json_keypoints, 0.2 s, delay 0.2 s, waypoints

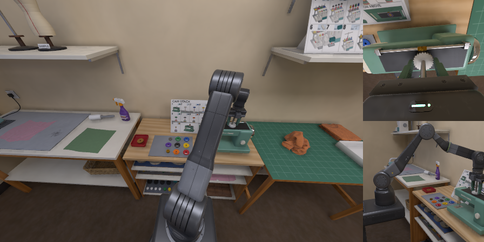R 612 -314 230, 0 0 -100, 2 -100 0, 53. Base. Camera -81 4 777, 79 5 -62, 7 -100 0
{"arm": {"points": [611.8, -314.2, 349.9, 610.9, -277.7, 229.9, 612.5, -350.3, 229.9]}, "base": [0.0, 0.0, 0.000]}

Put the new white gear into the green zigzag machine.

{"arm": {"points": [611.5, -313.6, 348.6, 610.1, -270.4, 228.4, 612.0, -358.0, 228.8]}, "base": [0.1, 0.1, 0.000]}
